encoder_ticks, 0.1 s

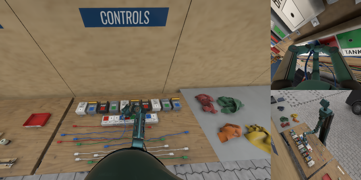R joints 16 13 91 50 -72 148, 513 30 57, 6 48 -88, -91 -34 -24, 3, tips 0 -13 150, 1 1 145, -12 7 151. Torso joints 753. Base. Camera 106 -14 800, 69 -11 -71, -16 -99 0
2231,2194,3083,2619,1226,3734,3,0,-13,150,1,1,145,-12,7,151,753,0,0,2048

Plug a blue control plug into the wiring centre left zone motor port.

2232,2192,3082,2621,1228,3730,20,0,11,135,-18,-10,128,19,-11,126,753,0,0,2048
